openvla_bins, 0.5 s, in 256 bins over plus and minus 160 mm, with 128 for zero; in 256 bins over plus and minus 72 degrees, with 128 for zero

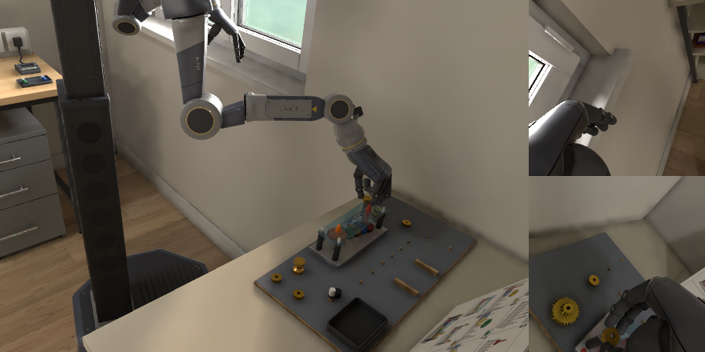R 252 50 1066, -9 85 53, 90 30 -33, 15, tips 17 31 124, 24 61 124, 6 61 125, -10 40 64, -21 39 57. L -139 -389 1405, -25 83 50, -97 -18 -19, 96, tips 15 12 123, 21 -106 124, 4 -106 125, -13 -107 122, -28 -104 102. Base. Camera 671, 8 -85 -53

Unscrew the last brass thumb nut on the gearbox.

128 128 128 135 54 82 1 127 134 126 127 125 127 127 124 127 128 128 124 128 129 125 128 128 128 128 128 128 255 128 128 128 128 128 128 128 128 128 128 128 128 128 128 128 128 128 128
